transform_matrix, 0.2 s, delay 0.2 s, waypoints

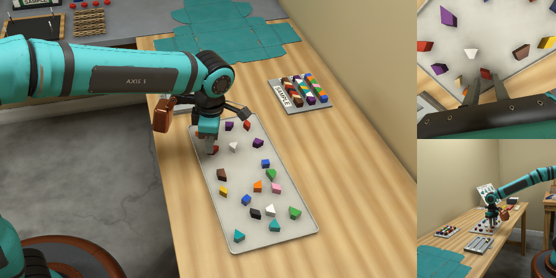R 613 -48 37, -1 0 -100, -68 -73 0, 29. Camera 215 -580 758, 41 55 -73, 80 -60 0
matrix: 0.732 -0.681 -0.006 0.613 -0.681 -0.732 0.000 -0.048 -0.005 0.004 -1.000 0.037; gripper: 0.029

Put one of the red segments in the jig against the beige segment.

matrix: 0.726 -0.688 0.001 0.613 -0.688 -0.726 0.000 -0.047 0.001 -0.001 -1.000 0.027
